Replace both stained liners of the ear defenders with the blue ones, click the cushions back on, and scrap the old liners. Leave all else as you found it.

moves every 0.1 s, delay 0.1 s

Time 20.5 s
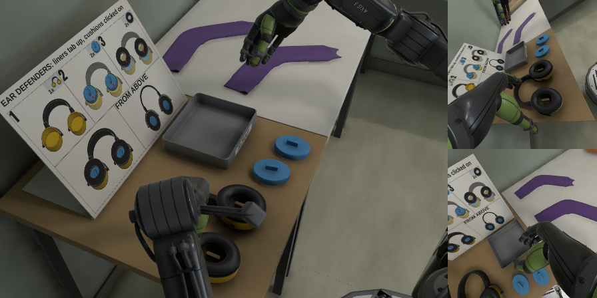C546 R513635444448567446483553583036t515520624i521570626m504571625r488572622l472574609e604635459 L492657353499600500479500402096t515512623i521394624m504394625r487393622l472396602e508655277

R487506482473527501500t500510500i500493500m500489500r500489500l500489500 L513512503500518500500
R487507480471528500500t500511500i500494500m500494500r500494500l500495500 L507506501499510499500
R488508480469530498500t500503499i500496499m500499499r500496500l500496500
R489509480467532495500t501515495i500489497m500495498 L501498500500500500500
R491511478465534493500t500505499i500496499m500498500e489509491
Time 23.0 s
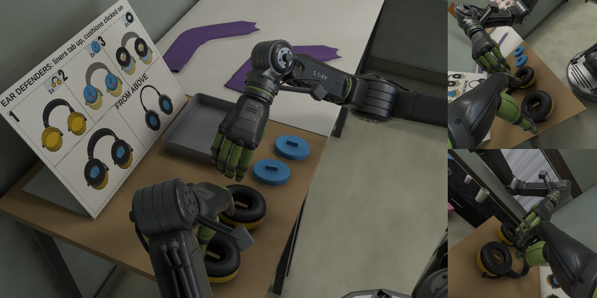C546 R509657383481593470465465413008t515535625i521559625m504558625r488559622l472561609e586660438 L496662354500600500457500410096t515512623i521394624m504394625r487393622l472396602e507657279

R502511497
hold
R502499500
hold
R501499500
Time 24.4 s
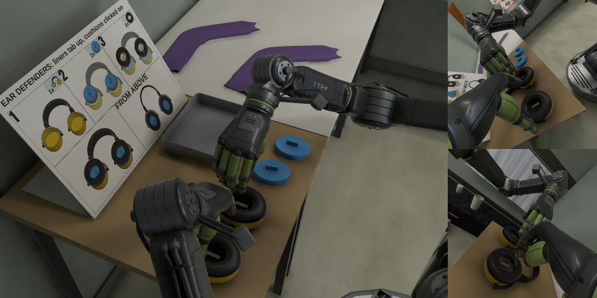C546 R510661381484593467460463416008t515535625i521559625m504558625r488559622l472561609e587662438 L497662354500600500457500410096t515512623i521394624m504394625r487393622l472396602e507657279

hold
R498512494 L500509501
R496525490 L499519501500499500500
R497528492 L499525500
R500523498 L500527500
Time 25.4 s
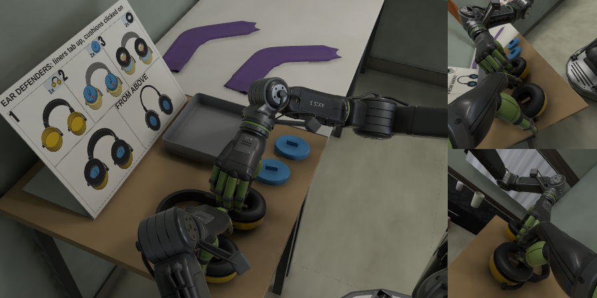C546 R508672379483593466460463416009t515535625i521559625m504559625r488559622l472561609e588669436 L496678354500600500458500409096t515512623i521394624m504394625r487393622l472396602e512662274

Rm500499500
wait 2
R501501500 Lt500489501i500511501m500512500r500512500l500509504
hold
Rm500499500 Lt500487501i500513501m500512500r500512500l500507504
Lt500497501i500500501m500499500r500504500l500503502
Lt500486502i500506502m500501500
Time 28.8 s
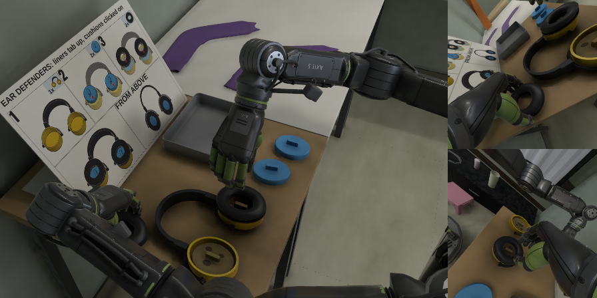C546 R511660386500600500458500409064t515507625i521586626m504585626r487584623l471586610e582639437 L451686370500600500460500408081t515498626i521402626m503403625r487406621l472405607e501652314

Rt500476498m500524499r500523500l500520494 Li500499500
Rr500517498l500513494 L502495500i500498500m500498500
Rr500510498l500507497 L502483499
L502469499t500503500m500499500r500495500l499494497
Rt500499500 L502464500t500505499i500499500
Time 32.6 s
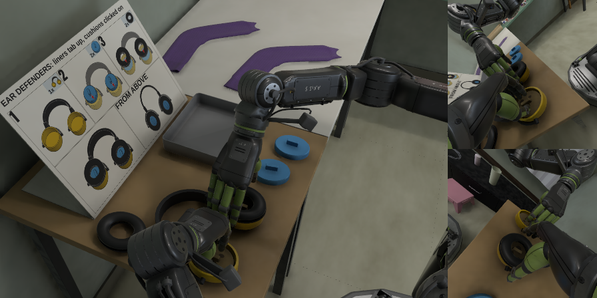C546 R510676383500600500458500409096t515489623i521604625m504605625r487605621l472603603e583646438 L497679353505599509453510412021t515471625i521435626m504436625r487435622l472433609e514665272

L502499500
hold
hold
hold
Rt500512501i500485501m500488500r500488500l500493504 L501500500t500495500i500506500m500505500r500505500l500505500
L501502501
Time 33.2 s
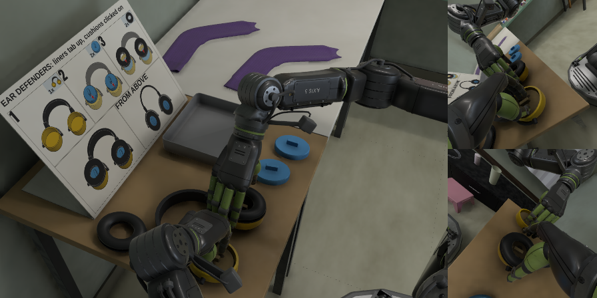C546 R510676383500600500458500409096t515491624i521601625m504602625r487603622l472602604e583646438 L497680353505599509453511412020t515471625i521436626m504436625r487435622l472433609e514665272

Rt500513500m500488500r500488500l500492504 Lt500495500i500507500m500505500r500505500l500505500
Rt500501501i500503500m500503500r500498500l500497501 L501500500t500495500i500505500m500505500r500505500l500505500
Rt501517503i500495502m500500501 L501502500t500499500i500503499m500501500r500508500l500507500
R502498501t501535500i499485502m500495500 L501504500t501485495i499510496m501504498
R501494500t502544497i499479501m500490500l500502499 L501504500t503474488i499516493m501506496
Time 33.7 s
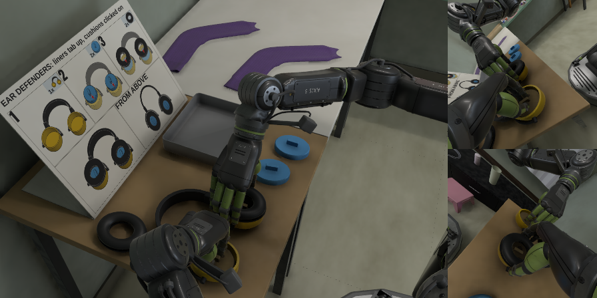C546 R511676383500600500458500409078t515502626i521595626m504595626r487594622l473592608e583646438 L497680354505599509454510412006t515464624i521442626m504442625r487446622l472443609e514665272

R500488499t502540496i499478500 Lt503473487i499516493m501507496
R500475500t502539495i499476500m501488499r500498500l500502499 Lt503476489i499517493m500507497r500501500l500502500
R501467505500502500500i499475500r500498500e500476502 Lt503476489i498518493m500508497
R501470523500507500500i499474500e507476512 L502502500t503477490
R501479544500512500500r500494500e515483520 L502500500t502479491i498517493
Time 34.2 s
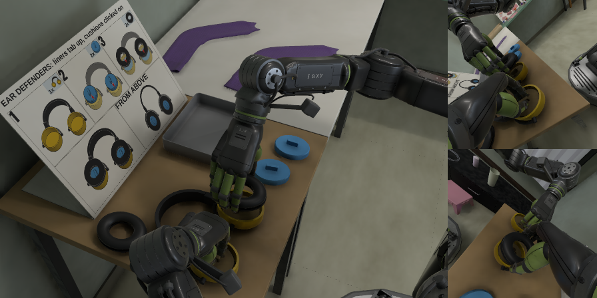C546 R510663390500600500451500413076t515505626i521595626m504595625r487593621l473590609e584637440 L497681353505599510454511412002t515460623i521443626m504443625r487448622l472446609e514665272

R501487556500516500500e520493524 L501491500t502482492i499514494m500507497
R501492558500517500500e522498523 L501478501t502485494i500512495m500506498
R501494558500517500500r500497500e520495520 L499463504500499501500t502488495i500511496m500505498
R501494559500517500500e518495517 L497458511500497501500t502490496i500510496m501504498
R501494559500517500500 L490470527500491500500t501491497i499509497
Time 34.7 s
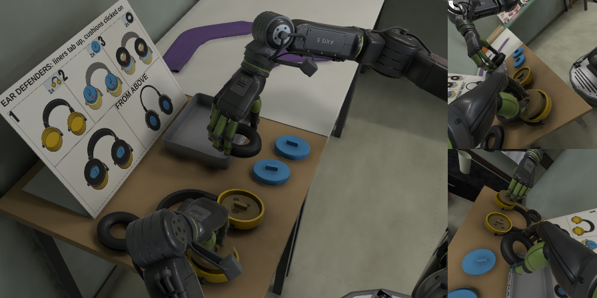C546 R510659422500600499426500433076t515504626i521595626m504595625r487592621l473590609e595634452 L495665357504599510457510410003t515461623i522443625m504443625r487448622l472446609e510662278

R500494559501517500500 L483486543500486500500
R500495558501517500500 L480496551500485500500t502486495i499511496
R501495555501516501500 L480498552500484500500t502484494
R501495543501512501500 L480498552501483500500i499511496m500505498r500501500l501501500
R502496529500508500500 L480498552501483501500
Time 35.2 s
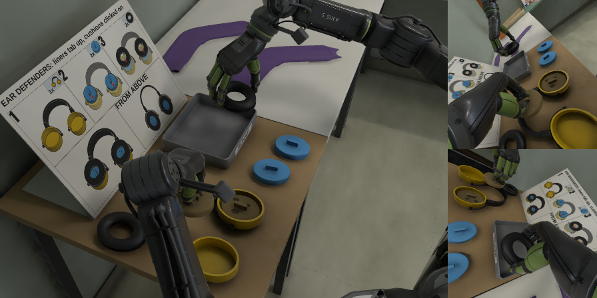C546 R509657449500600500411500455076t515504626i521595626m504595625r487592621l473590609e601631457 L484664382503599510482510402003t515462623i522444625m504443625r487448622l472446609e503660300

R501498514500504500500 L479499552501484501500
R501499504 L480501551501484501500
R501499499501500500500 L482510545501486501500
L486520536501489501500t502486495
L492531521500493501500
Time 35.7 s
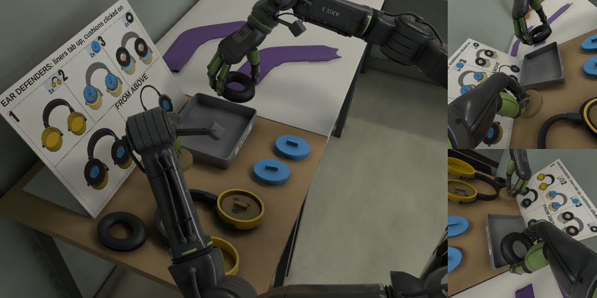C546 R509657452500600500409500458076t515504626i521595626m504595625r487592621l473591609e601631457 L474668407500599510508510401003t515462623i521444626m504443625r487449622l473447609e503658320

L498536507
L500532500t502487496i499510497m500504499
L500521499t502488496
L501510500
Lt502490497i500508497
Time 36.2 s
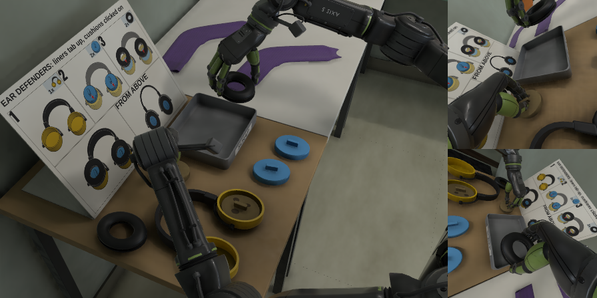C546 R509657452500600500409500458076t515504626i521595626m504595625r487592621l473591609e601631457 L473682409499599510511510401003t515462624i521444626m504443625r487449622l473447609e505665319

Lt502493498i500507497m500502499
L501499499t501495499i500505498
Lt501497499i499504498m500501499
Li499503499
L501499500t501497499
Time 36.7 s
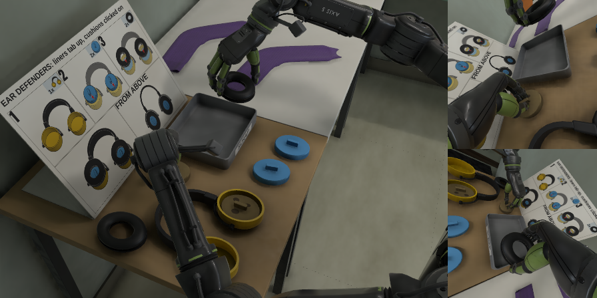C546 R509657452500600500409500458076t515504626i521595626m504595625r487592621l473591608e601631457 L473682409499599510511510401005t515464624i521444626m504443625r487449622l473447609e505665319

Lt501494498i500504498
Lt501497499i500502499m500501500
L501498500t500501500i500501500m500501500
Lt500503500i500498500m500498500r500498500l500498500
L501498500t500505500i500496500m500495500r500495500l500495500
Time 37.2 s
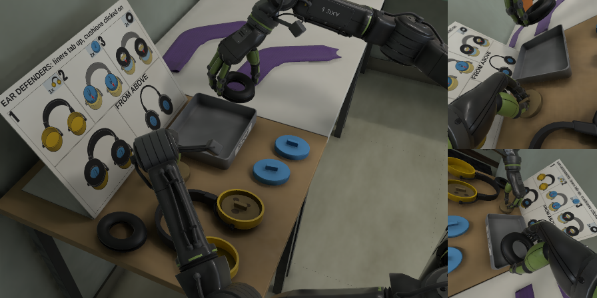C546 R509657452500600500409500458076t515504626i521595626m504595625r487592621l473591608e601631457 L473682409499599510511510401007t515465624i521443626m504443625r487448622l473447609e505665319

L502490500t500507500i500491500m500492500r500486500l500490500
L502477499m500494500r500488500
L510467500501501500500t500503500i500495500r500491500l500492500
Rt500538495i499475500r501497501 L526463500500504500500i500499500l500494500
L542470500500507501500
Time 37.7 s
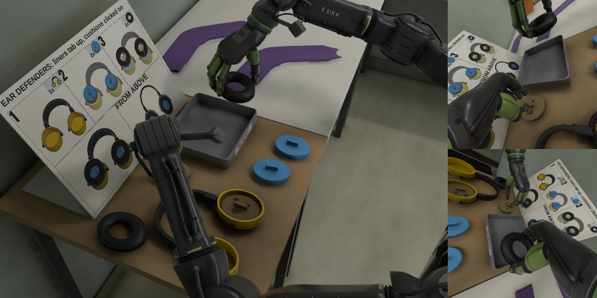C546 R509657452500600500409500458076t515504626i521595626m504595625r487592621l473591608e601631457 L478670409499599511508511401021t515471624i521435626m504435625r487435622l473435609e504660320

L554485501500510500500
Rr501495500 L560496501499511500500e502506499
R501499500 L562500502499511500500
L563501502500511499500
L562500502500511499500
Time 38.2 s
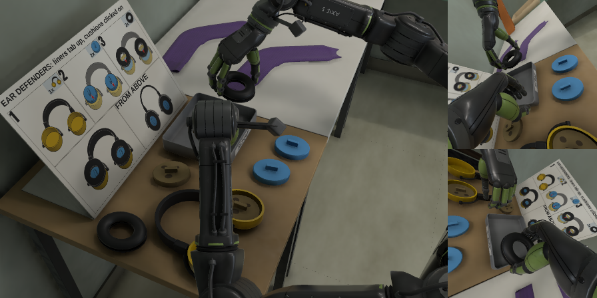C546 R509657452500600500409500458076t514504626i521594626m504595625r488592622l473592608e601631457 L513666411501599511486511402021t515471624i521435626m504435625r487434622l473433609e505663321

Rt503538495r500495500 L553499501500509500500
L540500500500507500500
L524500500499505499500
L510499500
hold
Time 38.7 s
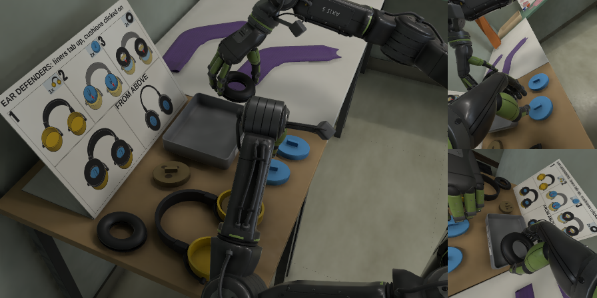C546 R509657452500600500409500458076t515504626i521594626m504595625r488592622l473592608e601631457 L528666411502599510477510403021t515471624i521435626m504435625r487434622l473433609e506665325

hold
hold
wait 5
L501509499
L501519499501499501500
L501525499
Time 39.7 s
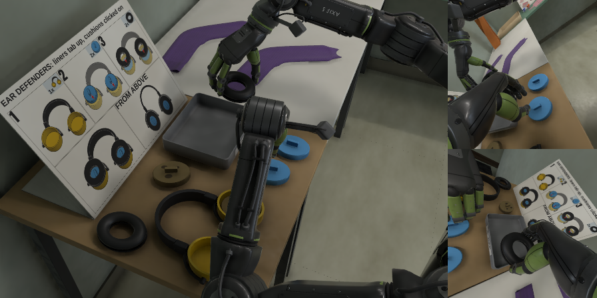C546 R509657452500600500409500458076t515504626i521594626m504595625r487592622l473592608e601631457 L528669411502599510477510403021t515471624i521435626m504435625r487434622l473433609e507668323

L502526499
L501523499
L500517500
L501509500
hold
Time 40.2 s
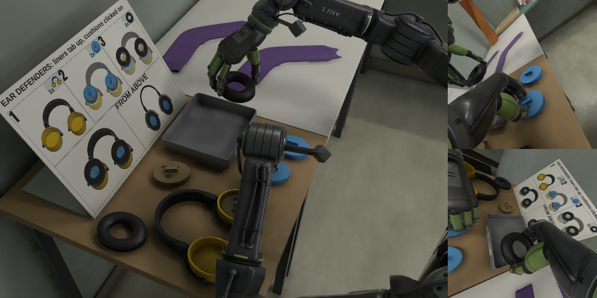C546 R509657452500600500409500458076t515504626i521594626m504595625r487592622l473592608e601631457 L528681411502599510478511403021t515471624i521435626m504435625r487434622l473433609e509674320

hold
hold
L500501499t500496500i500506499m500505500r500505500l500504500
L500502500
L501501500t500496500i500505500r500505500l500505500
Lt500497500i500504500m500505500r500505500l500505500
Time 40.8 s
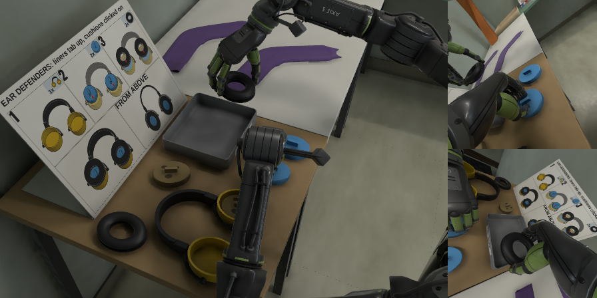C546 R509657452500600500409500458076t515504626i521594626m504595625r487592622l473592608e601631457 L528682411502599511478511403013t515468624i521440625m504440625r487439622l473437609e509674319

Lt500497500i500504500
Lt500497500i500501500m500501500l500503500
L501499499t500497500i500499500m500498500
L501495499t500495499i500503499m500502499r500506500l500506500
L501484499t502481493i499512496m500507498r500501500l500501500
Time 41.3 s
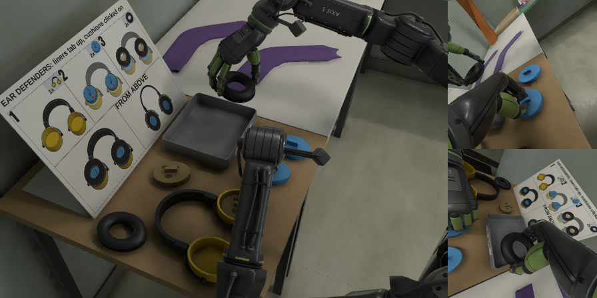C546 R509657452500600500409500458076t515504626i521594626m504595625r487592622l473592608e601631457 L528682411502599510478510403008t515464624i521442625m504441625r487443622l473441609e509674320

L500471498t504469484i499519492m501512495r500504500l500502500
L496460492500501500500t504469484i499518492r501502500l500502500
L491458482499502500500t503473487r500504500l500504500
L482472465500503500500t503476489i498516493m500510496
L474489451500505500500t502479491i497514494m500509496
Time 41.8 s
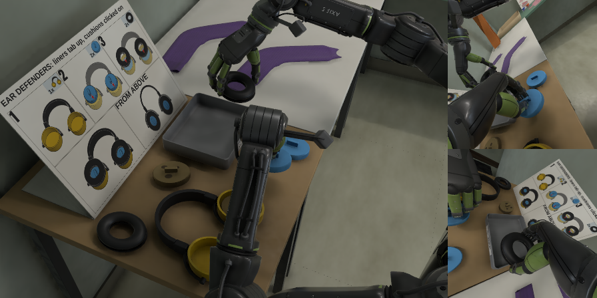C546 R509657452500600500409500458076t515504626i521594626m504595625r487592622l473592608e601631457 L525665405502599510476510403002t516461623i523444625m505443625r487448622l472446609e505665317

L470497445500506499500t502482492i497512495
L470498445500507500500t501486494i498510496m500507497
L470499446499507500500t501489496i499509497m500506497
L470500446499506500500t501490497m500505498
L471500446499506500500
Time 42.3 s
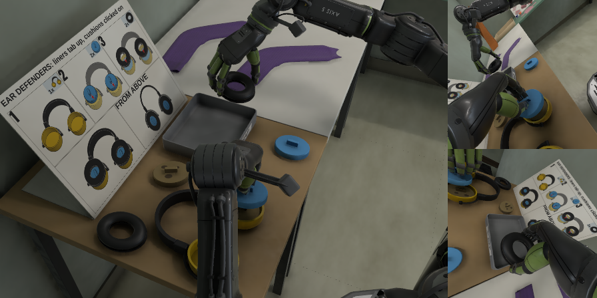C546 R509657452500600500409500458076t515504626i521594626m504595625r487592622l473592608e601631457 L507663373503599510465511407003t515462623i521444625m504444625r487449622l472447609e506664290

L472499449499506500500i500508497
L478499460500505500500t501490497i500507498
L485499472499503500500t501491497i500506498m500504499
L493499486
Rt500538495m501488500r501496500 L499499496t500493497i499505498m500503498
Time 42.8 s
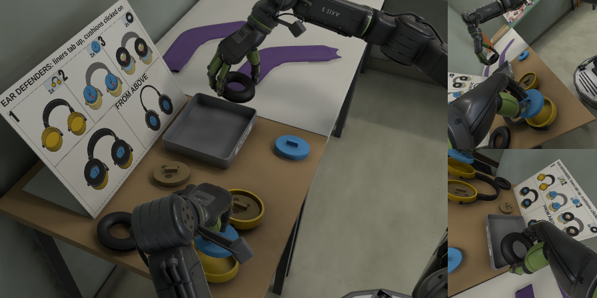C546 R509657452500600500409500458076t515504626i521594626m504595625r487592622l473592608e601631457 L496663354504599510458511410004t516463624i521444625m504444626r487449622l472447609e510661276

Lt500494498m500503498
Lt500495498i500504498
Lt501491497i500505498
Lt501486495i500507497m501504498
Lt501483494i499509497m501505498
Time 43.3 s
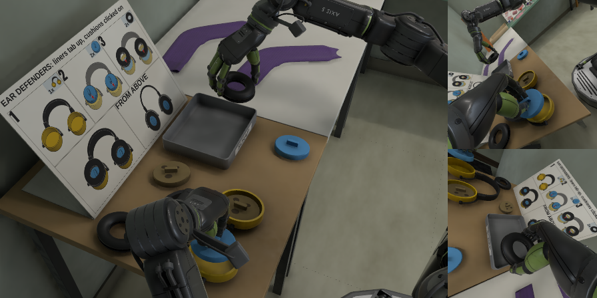C546 R509657452500600500409500458076t514504626i521594626m504595626r488592622l473592608e601631457 L496663353504599509458510410004t515463623i521444625m504444625r487449622l472447609e510661276

Lt501482493i499510496
Li499511496m500506497
Lt501484494l500501500
Rt502538495i498476500r500495500 Lt501485494i499510496m500506497
L502499501t501486495
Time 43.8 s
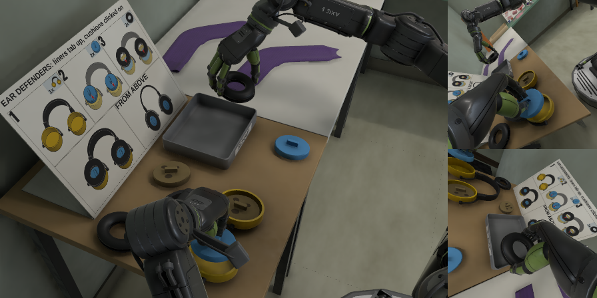C546 R509657452500600500409500458076t514504626i521594626m504595626r488592622l473592608e601631457 L496663353504599509458510410003t515462623i521444625m504444625r487449622l472448609e510661276

Lt501487496i500509497m500505498
Lt501488496
Rr501497500 L501499500t501489496i500508497
Lt500490496i499507497m501504498
L501505500501501501500t500493497i499506498
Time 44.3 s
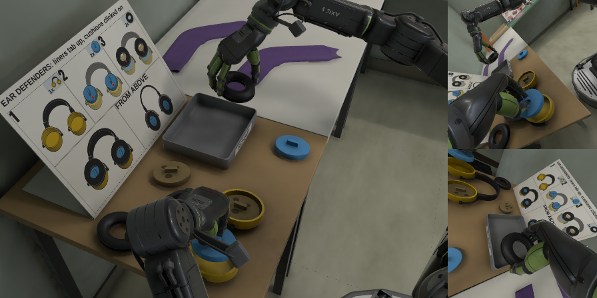C546 R509657452500600500409500458076t515504626i521594626m504595626r487592621l473592608e601631457 L496663354504599509458510410003t515463624i521444625m504444625r487449622l472448609e510661276

L501515501501502501500t500493498
Rt503537496r500495500 L501521502500502501500t501488496i500507498
L501522502500501501500t501485495i500509497m500505498
L501520501501501501500i500508497
Rr500498501 L502516500t501486495r500501500
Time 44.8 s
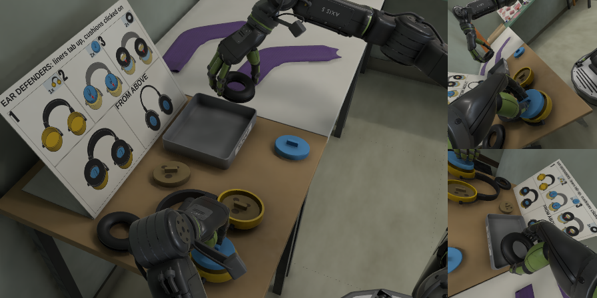C546 R509657452500600500409500458076t516504626i521594626m504595626r487592621l473592608e601631457 L496673354503599510456510411003t515463623i521445625m504444625r487449622l472448609e513665273

L501514500t501488496
L501514500t501489497i499507498
Rt501537495r501495500 L501511501t501490497m500505498
Lt500491497i499506498m500504498
Lt500493498i499505498
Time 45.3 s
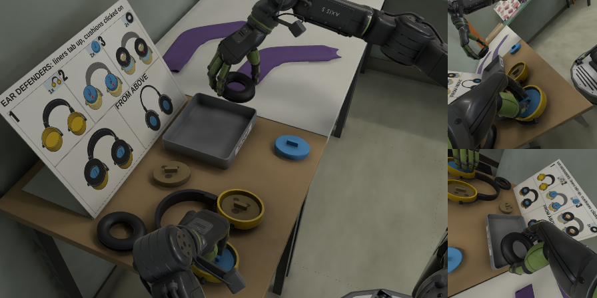C546 R509656452500600500409500458076t516504626i521594626m504595626r487592622l473592608e601631457 L496680354503599511455511411003t515463624i521445626m504444625r487450622l472448609e515667272

Lt500495498i500504498m500503499
Lt500496499
L501501500
Lt500491497i499505498
Lt500496499i500503499m500502499
Lt500500499i500500501m500500499
Rt500538496m502488500 L501500500t500503500i500498500m500498500r500498500l500498500
Lt500505500i500496500m500496500r500495500l500495500
L501494500t500508501i500491499m500491500r500486501l499488500
L502484500t500510501i500492500r500488500l500488500
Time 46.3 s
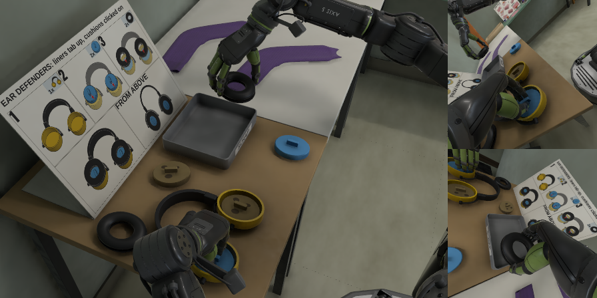C546 R509657452500600500409500458076t515504626i521594626m504595626r487591622l473592608e601631457 L496680354503599510455511411009t515465623i521441625m504441625r487447622l472445609e514666272

L504473505t500505501i500495500m500495500
L508465514t500501500r500495499l501495500
L514469525499499500500
L519483537l500498500
L522493544500498499500
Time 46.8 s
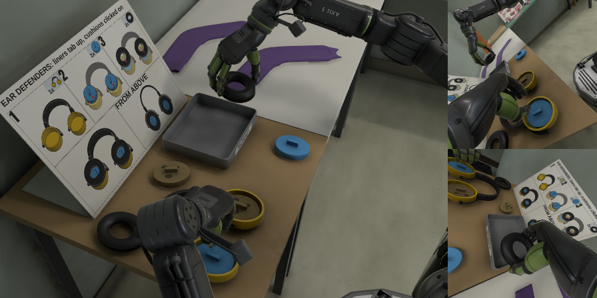C546 R509657452500600500409500458076t515504626i521594626m504595626r487591622l473592608e601631457 L500666362503599510456510411022t515472624i521435625m504435625r487435621l473433609e508664285

L523497544500498499500
L520498537
L514499527500499500500
L509499516
hold
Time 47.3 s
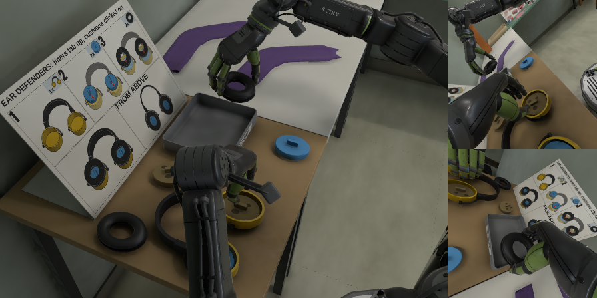C546 R509657452500600500409500458076t515504626i521594626m504595626r487591622l473592608e601631457 L510666382504600509458510410022t515471624i521435625m504435625r487434621l472432609e505665300

L502499501501500500500
hold
hold
hold
L500508500500499500500
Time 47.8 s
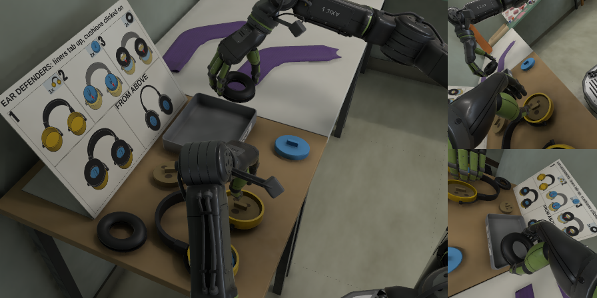C546 R509657452500600500409500458076t515504626i521594626m504595626r487591622l473592608e601631457 L510666383504599510458510410022t515471624i521435625m504435625r487434621l472432609e505665300

L500517500
L500521500500499500500
L500522501
L501520500
L501515500
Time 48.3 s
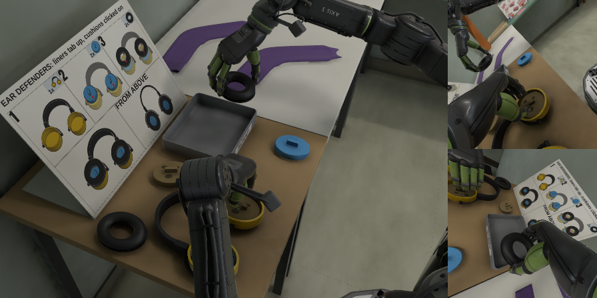C546 R509657452500600500409500458076t515504626i521594626m504595626r487591622l473592608e601631457 L510677383504599510460510409022t515471624i521435625m504435625r487434621l472432609e508671296

L501508500
hold
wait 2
L501500500t500496500i500505500m500505500r501505500l500505500
L501502500
Li500505500m500505500l500505500
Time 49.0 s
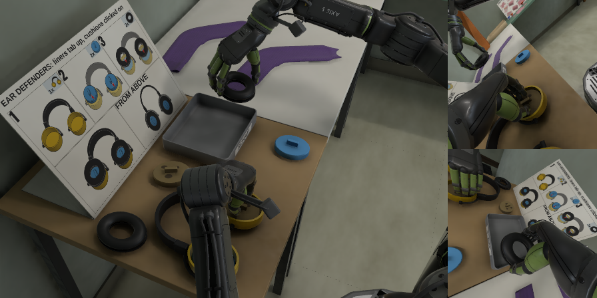C546 R509657452500600500409500458076t515504626i521594626m504595626r487591622l473592608e601631457 L510680383504599510460510409018t515470624i521437625m504437625r487437621l472435609e508672296

Lt500497500i500505500m500505500r500505500l500505500
Lt500497501i500504500m500504500
Lr500504500
L501498500t499496500i500501500m500500499
L501495500t500493498i499505499m500503499r500506500l500506500
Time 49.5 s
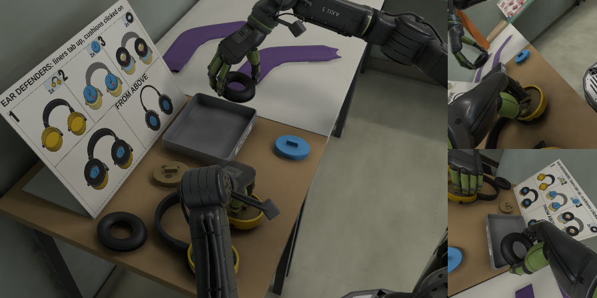C546 R509657452500600500409500458076t515504626i521594626m504595626r487591622l473592608e601631457 L510680383504599510460510409008t516466625i521442626m504442626r488443621l472441609e508672296

L501483500t502481492i499511495m500506497r499500500l500501500
L502471502t503475488i499515493m501508497r500504500l500505500
L507464513t502480491i499512495m501506497
L514465526t502482492i499513495m501507497r500505500l501504500
L520478542t502482493i499514495m500508497r500503500
